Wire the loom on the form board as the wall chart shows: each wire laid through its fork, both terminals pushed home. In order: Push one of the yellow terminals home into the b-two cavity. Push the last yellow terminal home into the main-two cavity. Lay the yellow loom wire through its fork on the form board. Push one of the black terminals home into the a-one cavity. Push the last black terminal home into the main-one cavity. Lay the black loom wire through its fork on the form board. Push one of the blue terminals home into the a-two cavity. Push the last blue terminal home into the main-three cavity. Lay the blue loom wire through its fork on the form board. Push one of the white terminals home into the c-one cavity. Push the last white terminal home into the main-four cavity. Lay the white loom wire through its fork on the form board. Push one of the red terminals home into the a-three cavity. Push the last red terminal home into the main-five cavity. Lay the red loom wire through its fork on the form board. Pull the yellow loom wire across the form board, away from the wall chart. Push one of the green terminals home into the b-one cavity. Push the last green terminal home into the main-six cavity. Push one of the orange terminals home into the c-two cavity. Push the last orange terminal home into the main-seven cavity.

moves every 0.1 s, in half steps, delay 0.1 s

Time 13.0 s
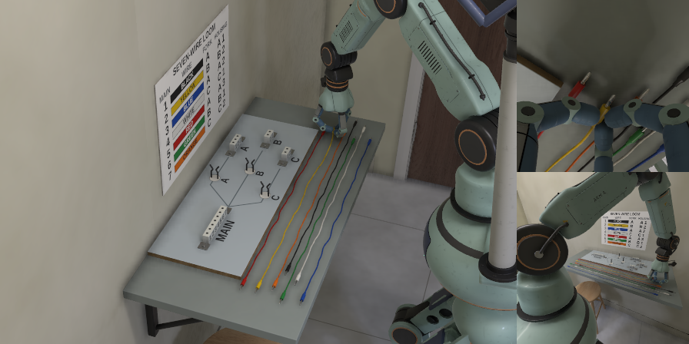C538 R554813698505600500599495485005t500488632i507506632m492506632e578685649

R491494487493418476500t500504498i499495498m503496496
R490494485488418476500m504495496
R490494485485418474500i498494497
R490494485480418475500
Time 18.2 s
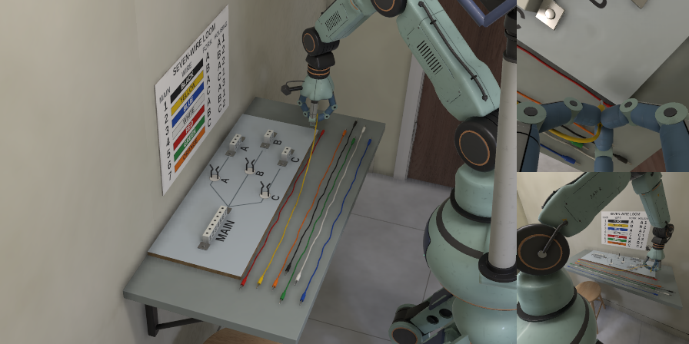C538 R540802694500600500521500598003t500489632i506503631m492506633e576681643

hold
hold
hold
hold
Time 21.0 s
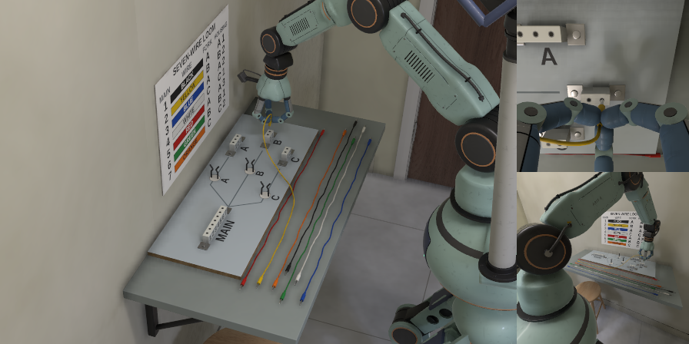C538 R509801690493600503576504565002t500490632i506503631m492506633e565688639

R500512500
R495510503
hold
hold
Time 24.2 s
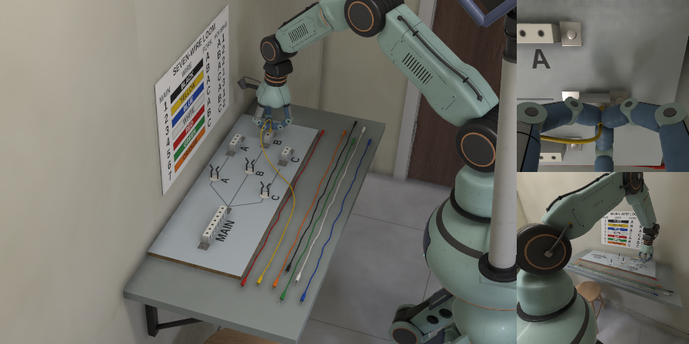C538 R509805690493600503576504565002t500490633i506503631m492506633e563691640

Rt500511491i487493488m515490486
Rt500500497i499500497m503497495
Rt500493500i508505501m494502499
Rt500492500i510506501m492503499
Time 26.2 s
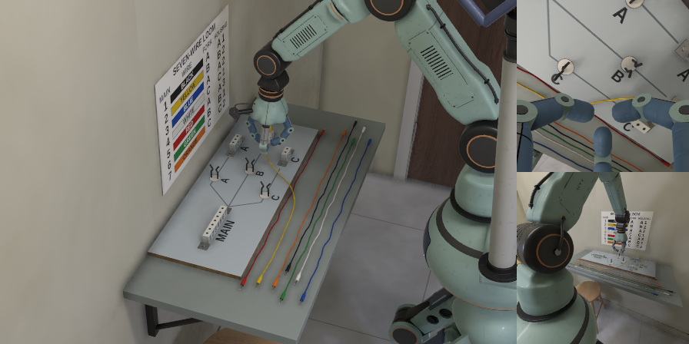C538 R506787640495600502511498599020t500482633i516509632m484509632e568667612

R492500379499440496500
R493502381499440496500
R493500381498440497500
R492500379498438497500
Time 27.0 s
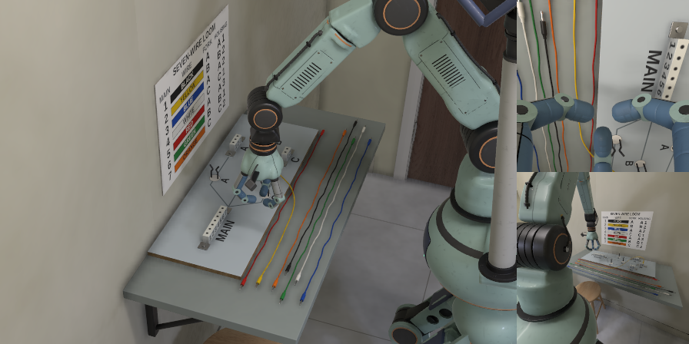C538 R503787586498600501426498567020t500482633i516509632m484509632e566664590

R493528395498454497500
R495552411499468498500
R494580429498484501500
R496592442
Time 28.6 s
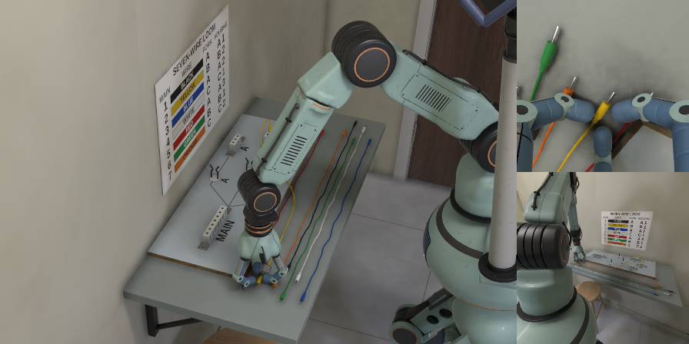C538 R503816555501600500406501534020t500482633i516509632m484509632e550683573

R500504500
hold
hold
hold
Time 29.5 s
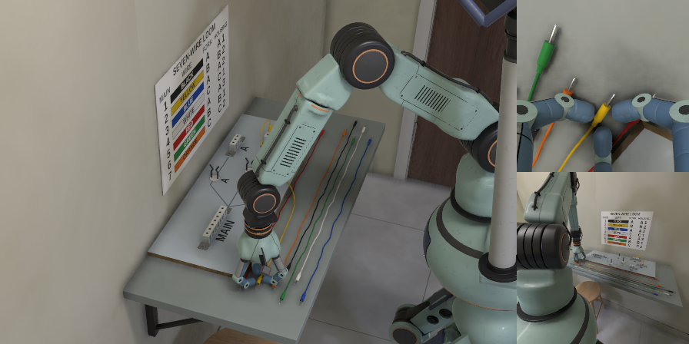C538 R503817556501600499406501534020t500482632i516509632m484509632e549684573

hold
Rt500505500i496497500m504498500
hold
Rt500505500i496497500m504498500
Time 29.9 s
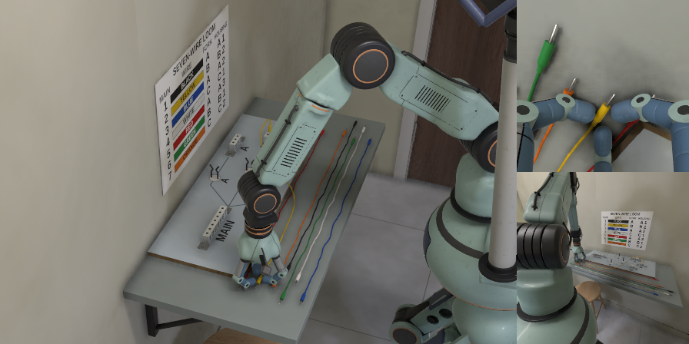C538 R503817556500600500406500533016t500485632i514508633m486508633e549684573

R500502500t500504500i496498500m504497500
Rt500501501i496498500m504497500
Rt500498501i500500499m505497500
Rt500498500i501500499m505497499
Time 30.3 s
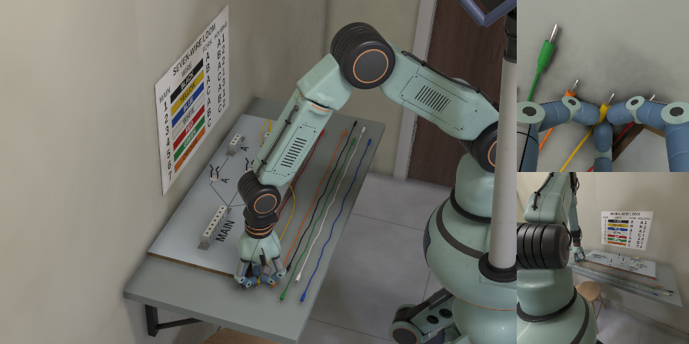C538 R503817556500600500406500533008t500488633i510507633m490506633e549684573

Rm505497499
Rt500503499i497498499m502499498
Rt500505497i494496496m503498496
Rt500506497i493495496m503497495
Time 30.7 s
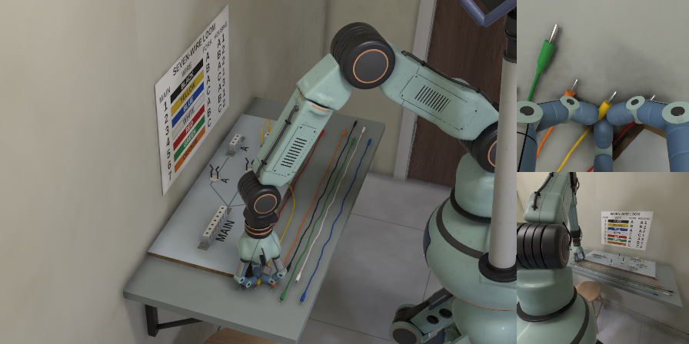C538 R503817556500600500406500533006t500487632i510507632m493505633e549684573

R500504500
R500506500i496495497m503495496
Rt500504498
R500502500500502500500
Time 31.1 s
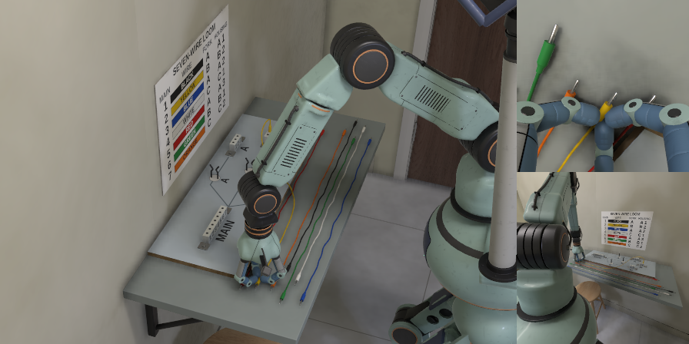C538 R503817556500600500406500533005t500488632i508507632m493505632e549684573

R501488502502508499500
R501476504505520497500
R503476508508542490500
R504484509510562486500i497494496
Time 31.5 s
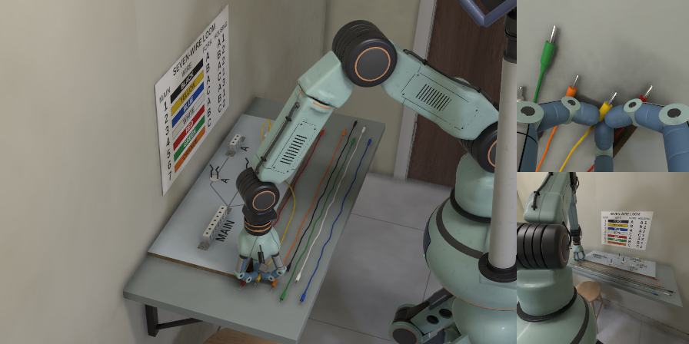C538 R503814556503600502410502544005t500488632i508507632m493505632e550682573

R504490512512574482500
R505492514515580480500
R505494514521584481500
R505494514525584483500i498494496m502494497
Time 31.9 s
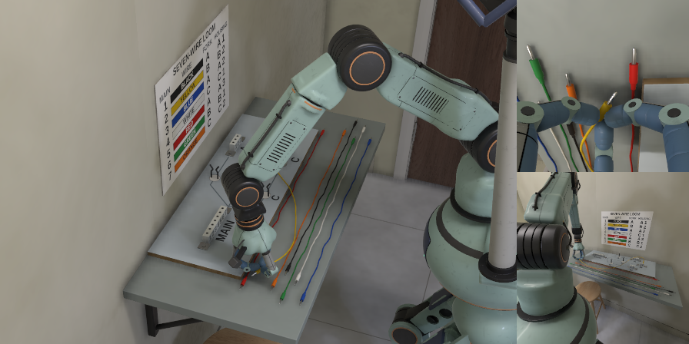C538 R505812559519598505450505587004t500488632i508506632m493505632e548685574

R505494514527580483500
R505494514529578482500
R502500513526568485500
R499506513521552488500
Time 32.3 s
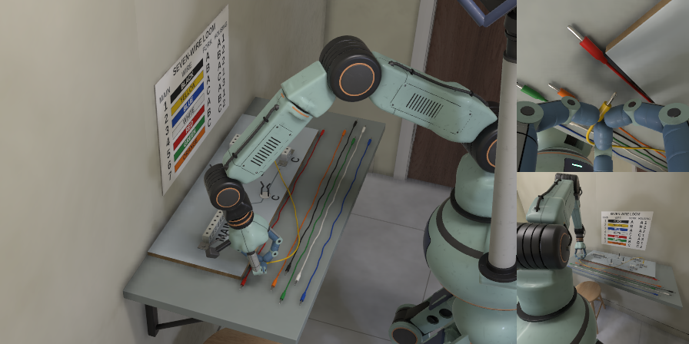C538 R506810562536593508508488599004t500488632i508506632m493505632e544691574

R494516509514532493500
R490522507508514497500
R493512505502504499500
R498504501
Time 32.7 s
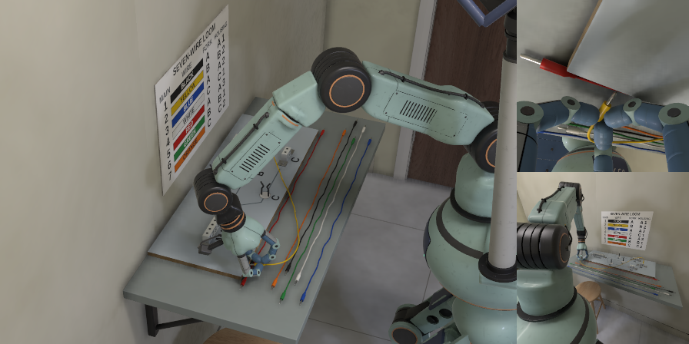C538 R505814564542590508528478594004t500488632i508506632m493505632e540698575

R500500500
hold
hold
hold
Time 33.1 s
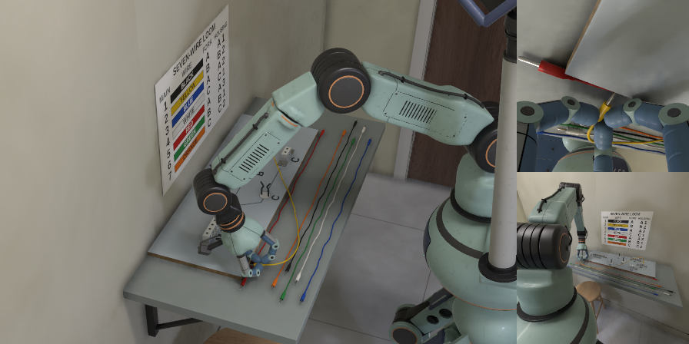C538 R505814564542590508528479594004t500488632i508506632m493505632e540698575

R492500503
R483500504499500503500
R481498501499498506500
R478494500499498513500i499494497
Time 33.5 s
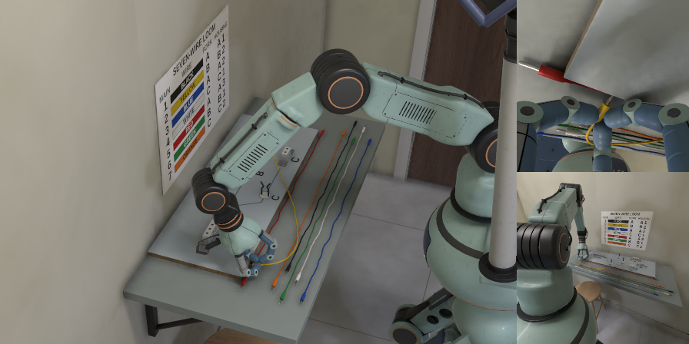C538 R503814565541591508528479594005t500487633i507506632m492503632e540699575

R480492502494496523500t500506497i496496497m506498496
R484490501492492535500
R489488505492490537500m508497495
R491488508492488537500i499500500m506497496
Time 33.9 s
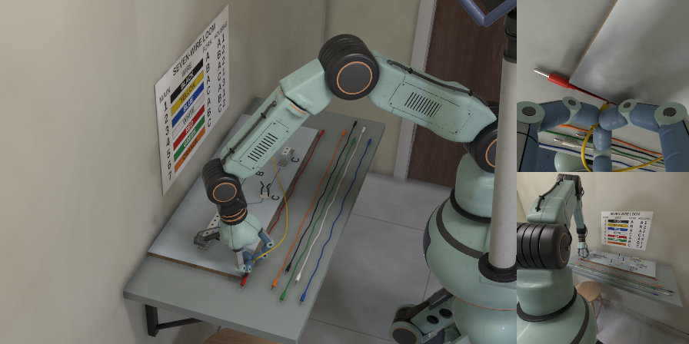C538 R499812565522597505526489596002t500488632i505502629m491505633e544692576

R489490512493490532500t500504498i499500500
R488486511493492525500
R492466506495494513500
R498448501
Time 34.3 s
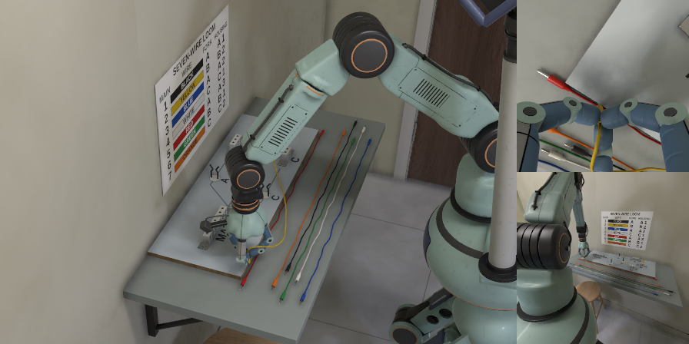C538 R496808567501600500521500598003t500489633i506503631m492505633e550681580

R501462502
hold
R500500500m506496496
Ri497499499
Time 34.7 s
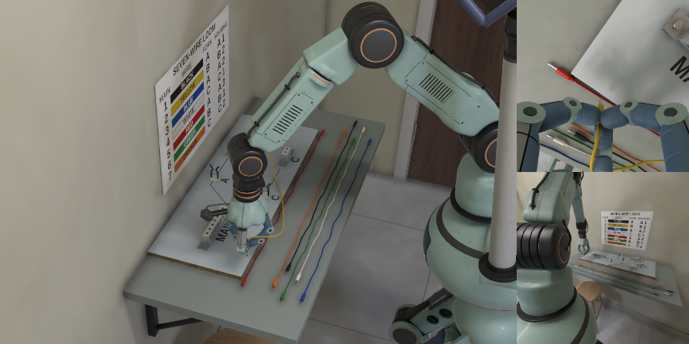C538 R496802567500600500520500598003t500489633i506503630m492505633e554676581

hold
R500498500t500505497i496498498m507495495
R498462501500498500500t500507495i494497495m510494492
R497418499500492500500t500508495i493496495m511493492
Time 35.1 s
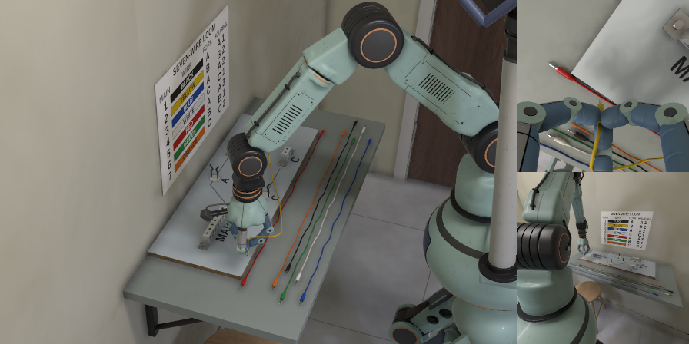C538 R496801567500600500520500598002t500489633i506503631m492505633e554676581

R496404501500474500500
R490410502500454500500t500509494i492496494m512492490
R482416503499434498500i491495494
R478422503499420498500
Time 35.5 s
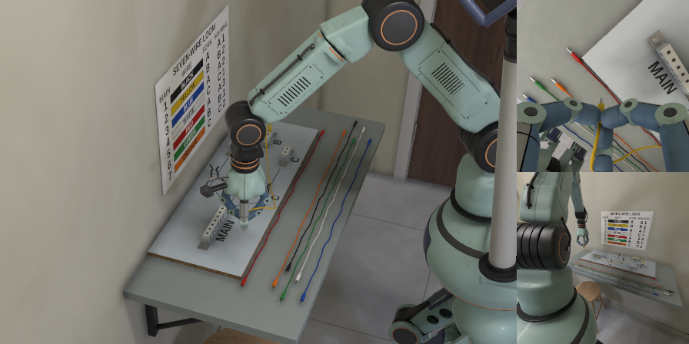C538 R494781567499600500494500600002t500489633i506503631m492505634e562668582

R476426504500416500500
R477428506500416500500
R471438503500424500500
R463456499499436498500
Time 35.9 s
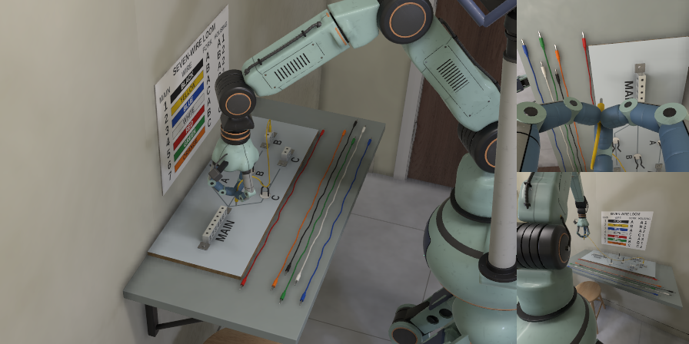C538 R489764568499600500436500577002t500489633i506503631m492505634e566665583

R448488495501458497500
R433518491500478500500
R425536486500490500500
R425544486
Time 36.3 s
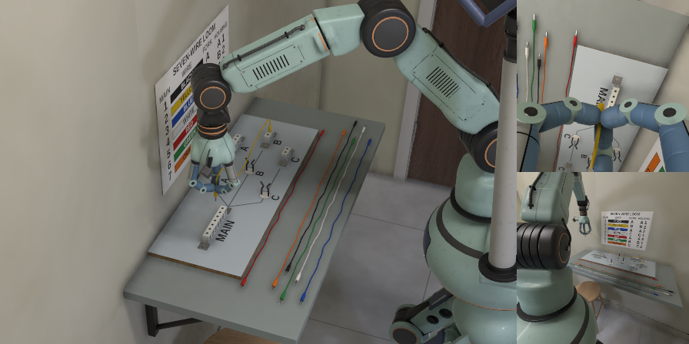C538 R477763567501600500417501556002t500489633i506503631m492505634e559671582

R438550492
R458554500
R484554519
R508546540
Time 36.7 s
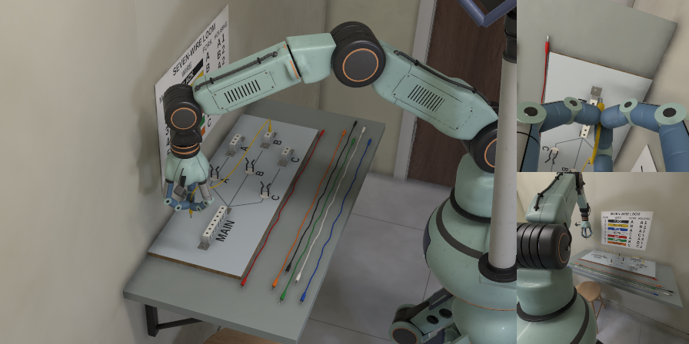C538 R465774565501600500417501556002t500489633i506503631m492505634e547686579

R535536554
R553524556
R566516542501508502500
R569514523501518502500
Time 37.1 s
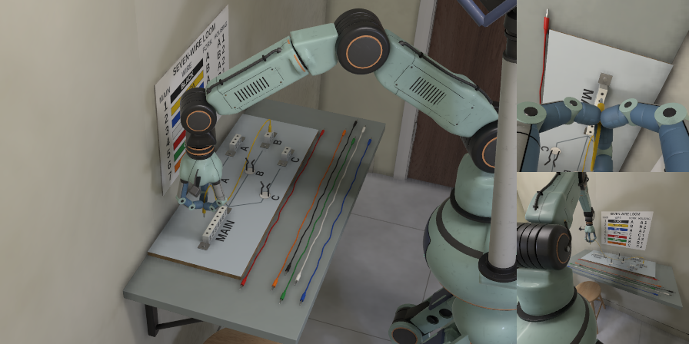C538 R473782577500600500418500557002t500489633i506503631m492505634e549682585

R552510512500538500500
R528506512499558498500
R506504515501572497500
R493504517502576499500
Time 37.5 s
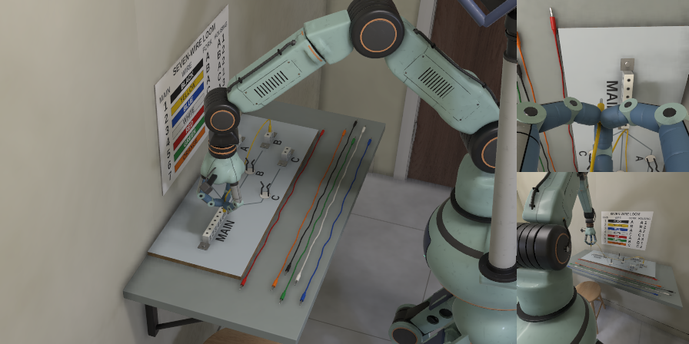C538 R483784580500600500441500581002t500489633i506503631m492505634e555674587

R478514518500562500500
R468524517500542500500
R458536520500524500500
R450544520
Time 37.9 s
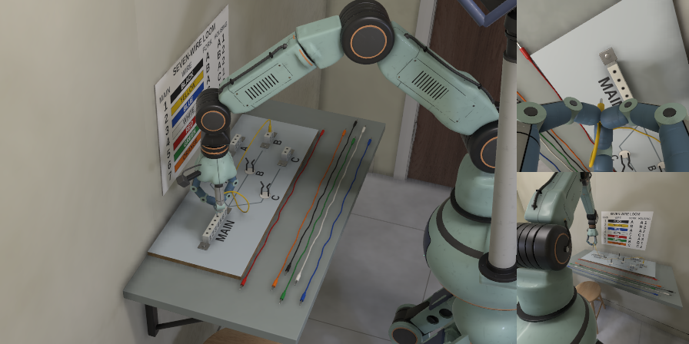C538 R477787584500600500479500598002t500489633i506503631m492505634e552679588

R465532512
R486512505
hold
hold
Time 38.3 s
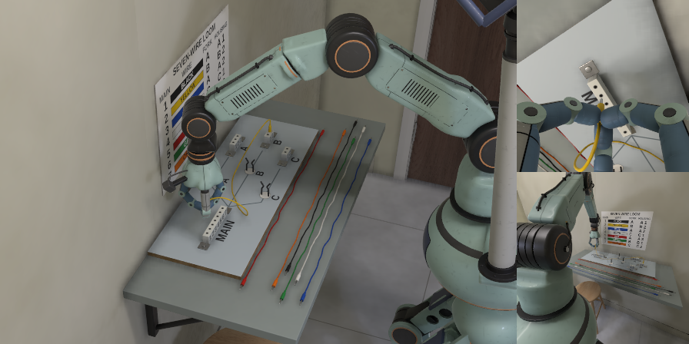C538 R471793586500600500481501598002t500489633i506503631m492505634e546687590

hold
R504514502
R510528508
R513532508
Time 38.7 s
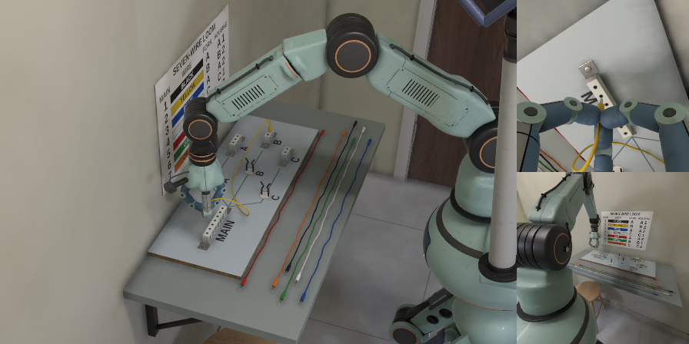C538 R472795587500600500481500598002t500489633i506503631m492505634e546687590

R511530509
R510524508
R509518506
R506514505
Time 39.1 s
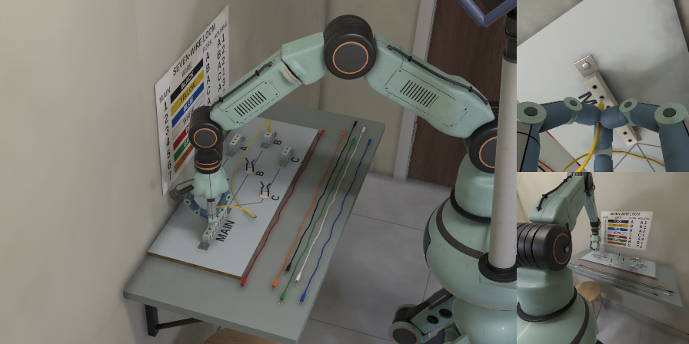C538 R474801588500600500481500598002t500489633i506503631m492505634e545688591

R502512503
R497510499
R493512497
hold
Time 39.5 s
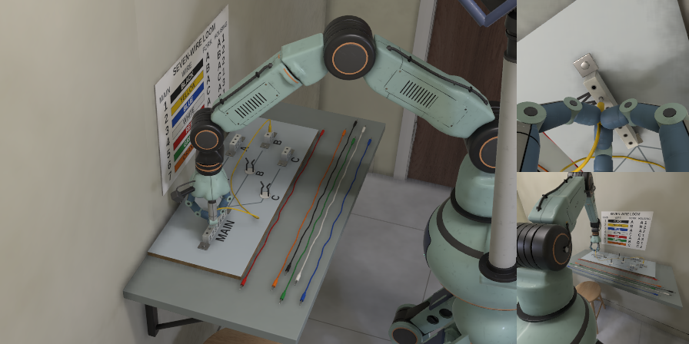C538 R474802589500600499481500598002t500489633i506503631m492505634e545689591

hold
hold
hold
R499512498t500514490i486493488m517489484
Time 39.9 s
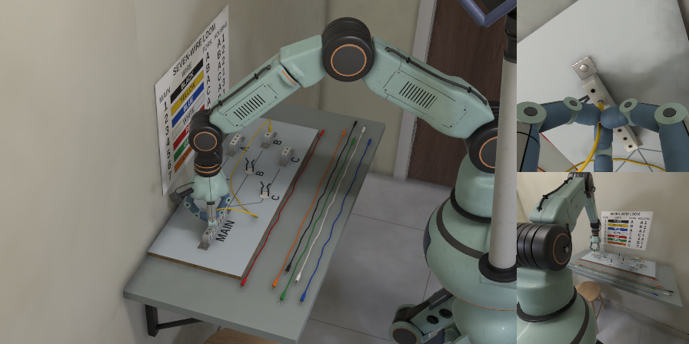C538 R474803589500600500481500598002t500489633i506503631m492505634e544690591

R499518498t500517487i482490484m521487479
R499526498i482490483m522487478
R500532500
R500530500
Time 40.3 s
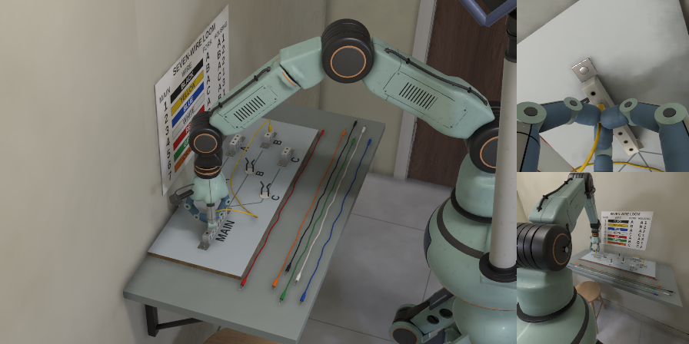C538 R474805588500600500481500598002t500489633i506503630m492505633e544691591

hold
hold
hold
R500508500
R500496500
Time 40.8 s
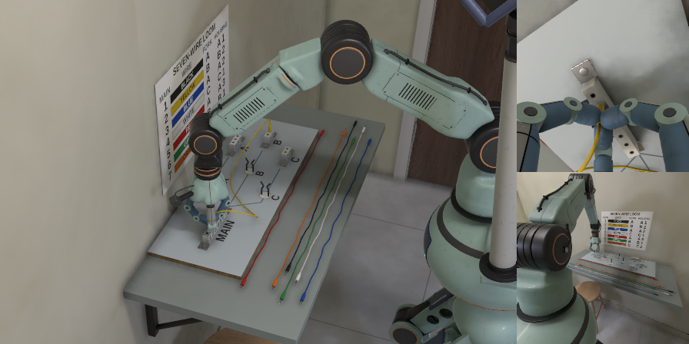C538 R474805588500600499481500598002t500489633i506503630m492505633e543691591

R500494500
hold
Rt500518485i482490483m522486477
hold
Rt500518485
Rt500512490i488494490m516490484
Rt500500496i501501498m503498493
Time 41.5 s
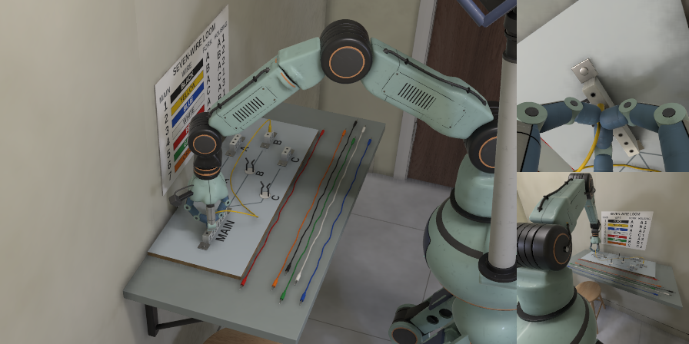C538 R474804588500600500481500598001t500489634i505503630m492505634e544691591

Rt500492500i510506502m493504498
Rt500491500i512507503m491505499
Rt500492500i510506503m490505501
Rt500497499i504503501m495502501
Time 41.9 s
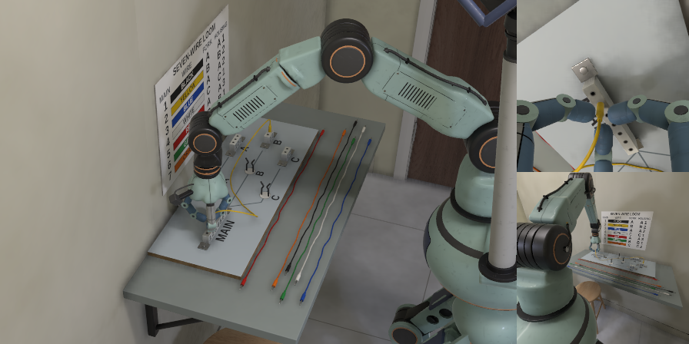C538 R474804588500600500481500598018t500482633i514508632m486509632e544691591

hold
R501496502t500501500
R502466506
R504434512500502500500
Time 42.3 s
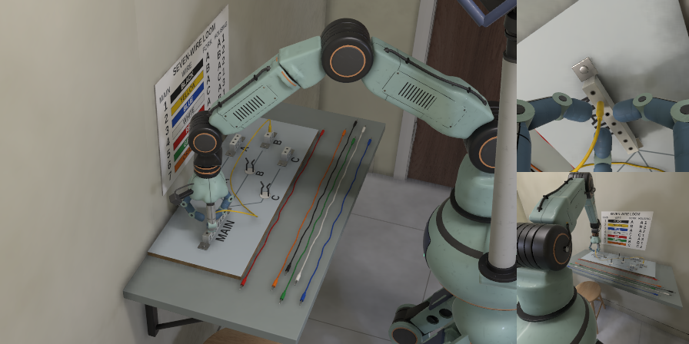C538 R474803589500600500481500598023t500481632i516510632m483510632e544690591

R512430531500508500500
R522442553502518499500
R529462577502540499500
R534480595500560500500
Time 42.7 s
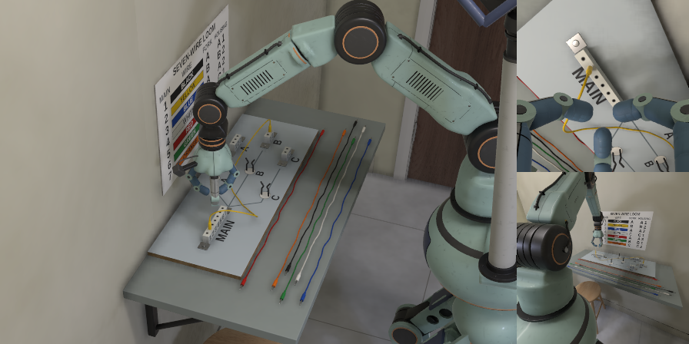C538 R477789598500600500492500600023t500481632i516510632m483510632e550682594

R537494603500574500500
R539498605500580500500
R537500603502578499500
R537498603502572499500
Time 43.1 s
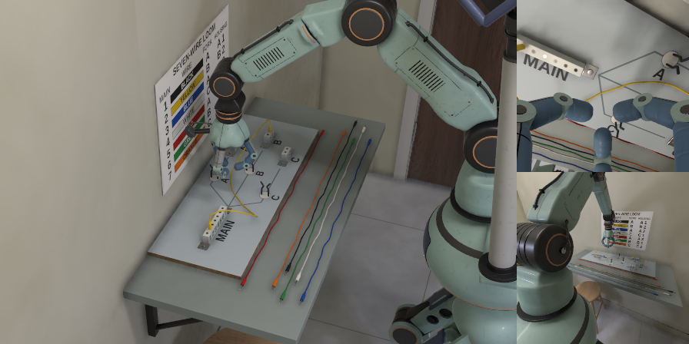C538 R485787620499600500547501588023t500481632i516510632m483510632e555677604

R538500605502554499500
R536500597502532499500
R521500558500516500500
R508500519
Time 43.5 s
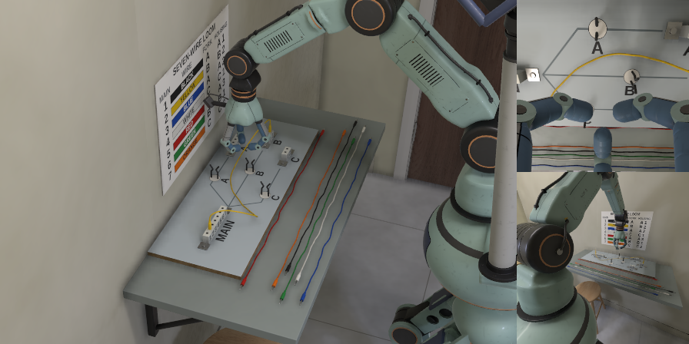C538 R493787642500600500575500566022t500481632i516510632m483510632e559676614

hold
R499500498
hold
hold
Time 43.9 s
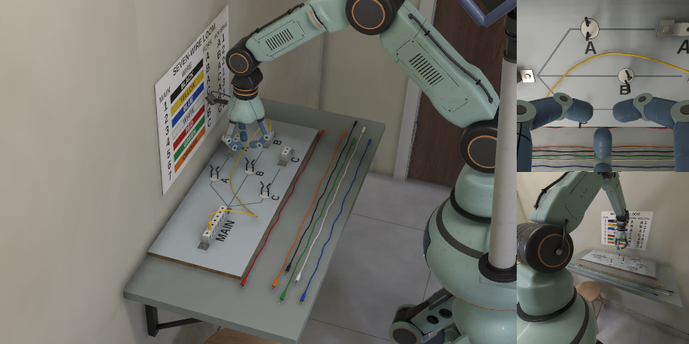C538 R493787643500600500576500565022t500481632i516510632m483510632e560676615

R493512493500462500500
R485522489500422500500
R482526488500410500500
R483526490500410500500
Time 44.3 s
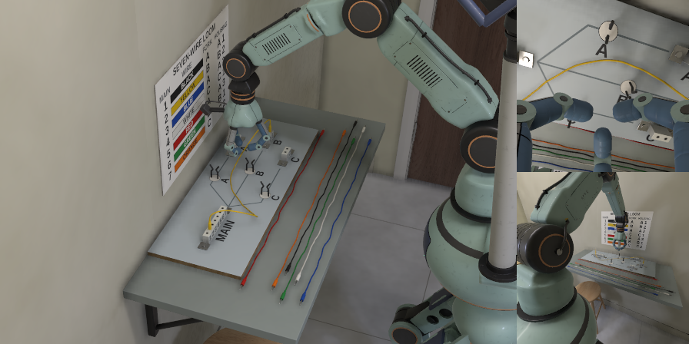C538 R491790641500600500546500589022t500481632i516510632m483510632e558678615

R485526489500410500500
R484526487500412500500
R482526488500412500500
R485528489498414501500
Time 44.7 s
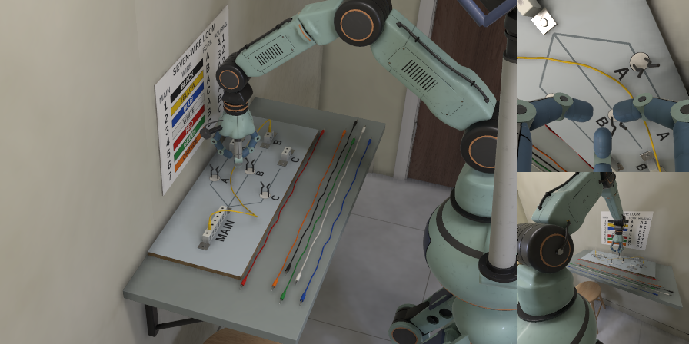C538 R487796638500600501480500598022t500481632i516510632m483510632e554683614

R487536492498432501500
R491546494500452500500
R495556496500474500500
R499560498
